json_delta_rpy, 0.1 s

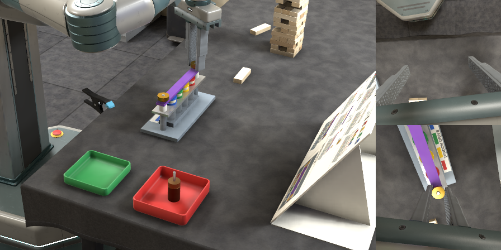R 568 -130 108, 0 0 -100, -84 54 0, 26. L 455 147 151, 0 0 -100, 0 100 0, 128. Camera 1017 -1491 843, -27 79 -54, 94 34 2

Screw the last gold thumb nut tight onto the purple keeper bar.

{"right": {"grip": 0.00}}
